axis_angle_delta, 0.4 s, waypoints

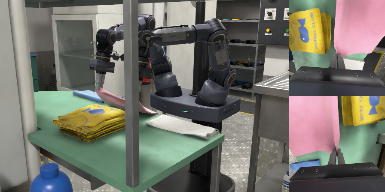R 636 -94 968, 23 0 -97, 97 1 23, 4. L 634 124 968, 24 0 -97, -97 -1 -24, 3. Base. Camera 1456 910 1267, -72 -65 -26, -67 75 0

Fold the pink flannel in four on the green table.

right position: 1.6 0.0 -0.1; rotation: 0.04 -1.00 0.02 1.0; gripper: 0.0
left position: 1.6 0.0 -0.1; rotation: 0.00 -1.00 -0.03 0.9; gripper: 0.1
